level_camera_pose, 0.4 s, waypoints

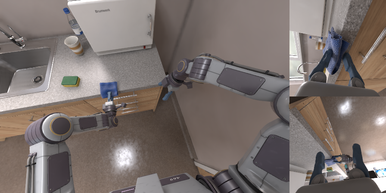R 95 477 235, -37 93 -7, 20 0 -98, 72. L -217 600 261, -19 18 97, 3 98 -17, 26. Base. Camera 1508, 0 92 39, 100 0 0
R524619309463593493520500402072 L446650315481518597503598483026 B500500500

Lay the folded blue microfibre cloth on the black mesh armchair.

L445646316481517597503599483009
